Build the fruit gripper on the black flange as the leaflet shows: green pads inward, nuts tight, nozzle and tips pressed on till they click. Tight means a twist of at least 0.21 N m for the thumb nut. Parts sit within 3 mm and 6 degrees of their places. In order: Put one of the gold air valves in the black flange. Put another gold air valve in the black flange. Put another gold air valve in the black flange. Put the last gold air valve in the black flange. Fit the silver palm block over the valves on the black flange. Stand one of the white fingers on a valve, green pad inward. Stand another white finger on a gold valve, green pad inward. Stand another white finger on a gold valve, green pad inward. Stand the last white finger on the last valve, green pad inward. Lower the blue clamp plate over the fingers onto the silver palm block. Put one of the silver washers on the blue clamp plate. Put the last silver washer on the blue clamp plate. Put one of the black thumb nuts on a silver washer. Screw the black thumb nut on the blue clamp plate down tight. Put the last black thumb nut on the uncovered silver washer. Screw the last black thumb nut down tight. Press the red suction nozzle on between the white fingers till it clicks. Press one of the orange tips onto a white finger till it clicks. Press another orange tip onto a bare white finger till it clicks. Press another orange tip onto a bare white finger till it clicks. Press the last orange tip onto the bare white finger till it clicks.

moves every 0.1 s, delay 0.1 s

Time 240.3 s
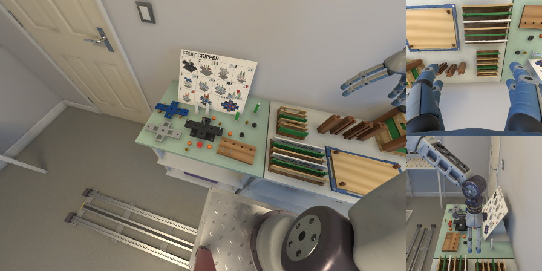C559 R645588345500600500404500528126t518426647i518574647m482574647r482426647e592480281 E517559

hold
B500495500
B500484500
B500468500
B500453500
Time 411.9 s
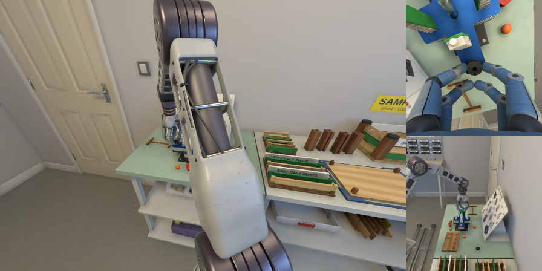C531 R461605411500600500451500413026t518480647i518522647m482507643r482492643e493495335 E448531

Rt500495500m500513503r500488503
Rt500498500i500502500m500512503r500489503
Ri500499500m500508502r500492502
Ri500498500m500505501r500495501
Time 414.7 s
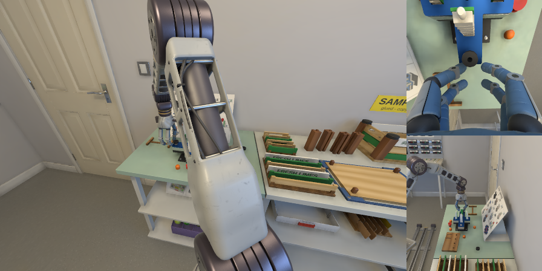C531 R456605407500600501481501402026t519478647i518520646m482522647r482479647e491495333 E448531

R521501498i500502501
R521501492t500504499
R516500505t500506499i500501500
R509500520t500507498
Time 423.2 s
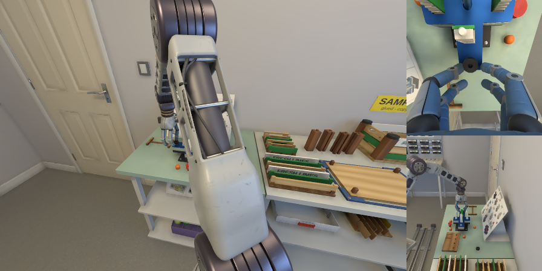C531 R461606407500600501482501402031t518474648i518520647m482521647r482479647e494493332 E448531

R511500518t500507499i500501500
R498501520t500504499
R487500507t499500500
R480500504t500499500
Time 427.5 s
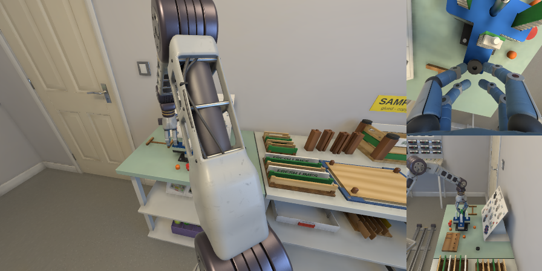C531 R461606408500600501517501401024t518482646i518521647m482514646r482487646e493494333 E448531

Rt500526487i500461479m500476485r500524485
hold
Rt500525488i500463481m500479488r500522488
R500499501500504500500r500521488
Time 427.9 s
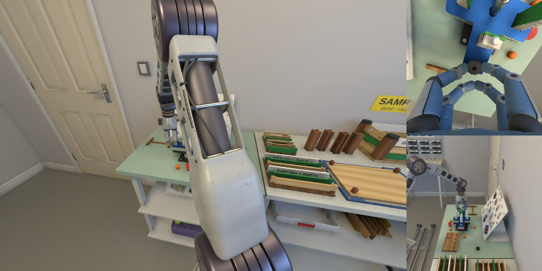C531 R461606408500600501517501401020t518483646i518519646m482505642r482495641e493494333 E448531

R500499502500513500500i500464481m500480488
R500500503500520500500t501524489i500465482m500480489r500520489
R500500503500523500500t501523489i500465483m500481489r500519489
R500500503500519500500
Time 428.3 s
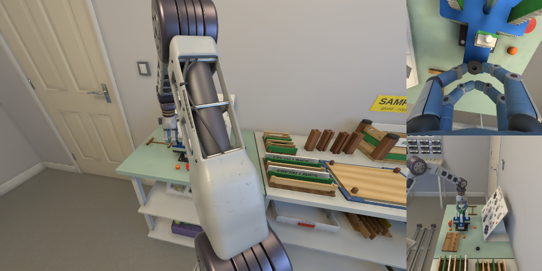C531 R461606408499600501497501400020t518483646i518519646m482506642r482495642e493494334 E448531

R500500502500511500500t500523490i500466484m500482490r500518490
Rt500522490i500467484
hold
Rm500483490r500517490
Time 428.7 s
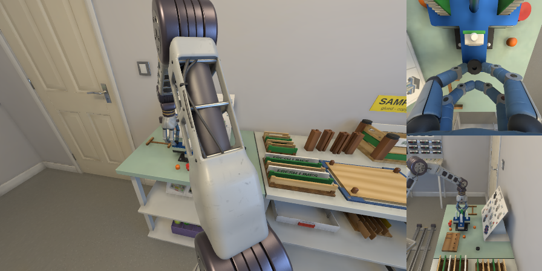C531 R461606409500600500484500401020t518483646i518519646m482506642r482495642e493495334 E448531

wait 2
R501500501500510500500t500521491i500468485m500483491r500517491
R501500503500521500500
R501500504500526500500
R501500504500526500500
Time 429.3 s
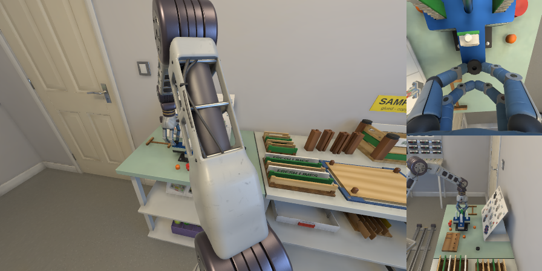C531 R461606410500600501466500406021t518483646i518519646m482506642r482495642e493495334 E448531

R502500503500526500500
R502500503500526500500i500469486m500484492r500516492
R503500503500527500500
R503500503500527500500t501521491m500485492r500515492
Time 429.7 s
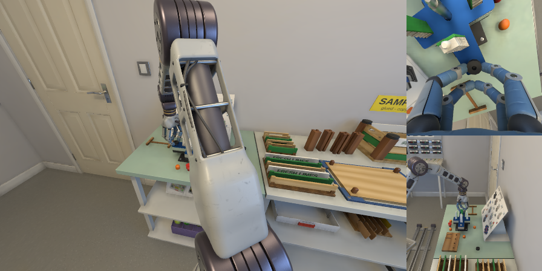C531 R462606411500600501439500421021t517482646i518519647m482506642r482495642e493495335 E448531

R504500502500526500500i499470486
R504500500499524500500t502520491i499472487m500486492r500514492
R503500499499516500500t502519492i499474488m500486493r500513493
R502500498i499474488m500487493
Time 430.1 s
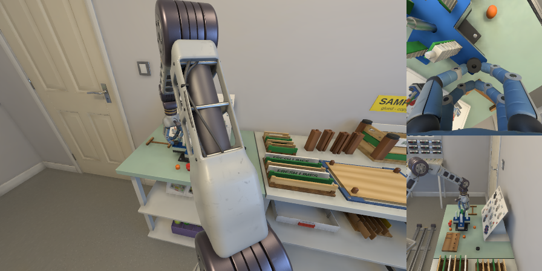C531 R463606413500600501413500451020t517482646i518518646m482506642r482495642e494496336 E448531

R501500498500502500500i499474489
Ri499474489
Rt501519492i498475489r500512494
Rt501514494i499481492m500491495r500509495
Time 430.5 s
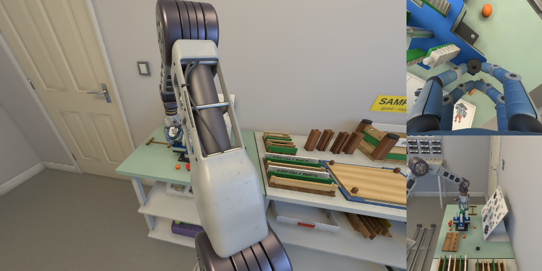C531 R463606413499600501411500454020t518482647i518518647m482506643r482495642e494496336 E448531

Rt500505499i500493498m500497499r500503499
Rt500499500i500500501m500501500r500499500
Ri500501500
hold
Rt500500499i500501500m500501500r500499500
Rt500498500i500503500m500502500r500498500
Rt500493499i500507499m500510501r500490501
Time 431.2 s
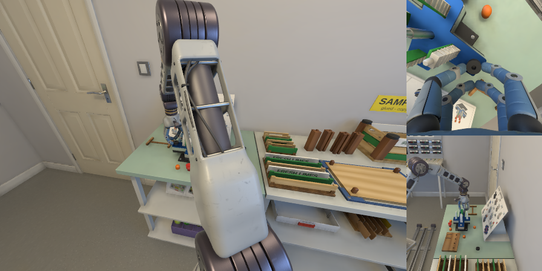C531 R463606412500600501411500453025t518479647i518520647m482508643r482493643e494496336 E448531

Rt501493500i500506500m500513503r500486503
Rt501497500i500503500m500512503r500486503
R500500500500499500500t501501500m500508502
R500500499500495500500i500499500m500505501r500495501
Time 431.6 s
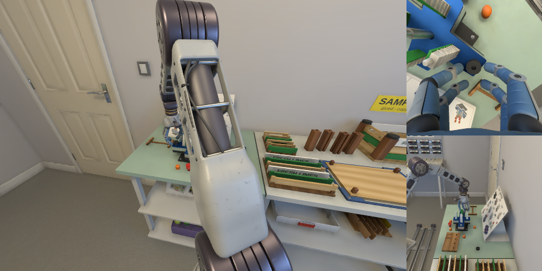C531 R463606412500600501412500453036t518474647i518526647m482521646r482479646e494496336 E448531

R499500498500489500500r500497501
R498500498500480500500t500501500
R498500497500472500500
R497500495500463500500
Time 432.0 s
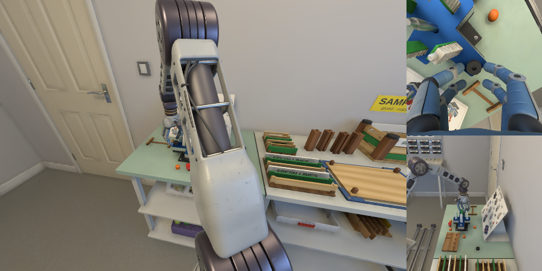C531 R462606411499600501427500432034t519475646i518525647m482524646r482476647e494495335 E448531

R497500494500457500500
R497500494500458500500
R497500495500462500500
R497500496500469500500
